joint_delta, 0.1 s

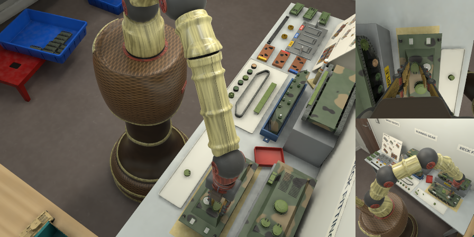R joints 47 37 27 76 0 39 56, 479 -481 100, 0 0 -100, -97 23 0, 31. Torso joints 307. Base. Camera 485 -887 1089, -20 56 -80, 94 33 0

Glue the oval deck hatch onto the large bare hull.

R501496499502501503499501 B500500500
